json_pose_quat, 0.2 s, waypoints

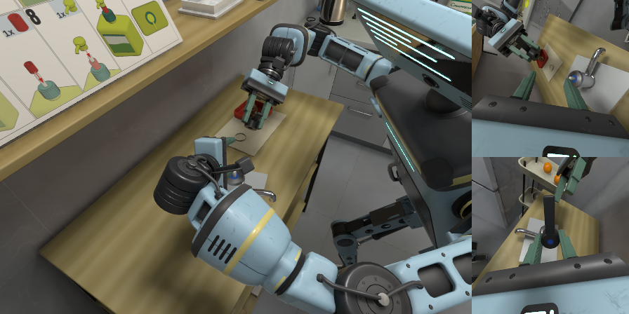R 524 -78 249, 32 77 -56, 87 -1 49, 32. L 579 49 252, -34 -81 -48, -2 51 -86, 56. Base. Camera 559 495 698, 1 -70 -71, -100 -2 0
{"right": {"position": [0.524, -0.078, 0.249], "rotation": [0.126, -0.546, -0.693, -0.454], "gripper": 0.032}, "left": {"position": [0.579, 0.049, 0.252], "rotation": [0.156, -0.075, -0.856, 0.487], "gripper": 0.056}, "base": [0.000, 0.000, 0.000]}

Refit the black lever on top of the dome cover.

{"right": {"position": [0.528, -0.071, 0.244], "rotation": [0.087, -0.512, -0.746, -0.417], "gripper": 0.000}, "left": {"position": [0.590, 0.073, 0.246], "rotation": [0.138, -0.072, -0.891, 0.428]}}
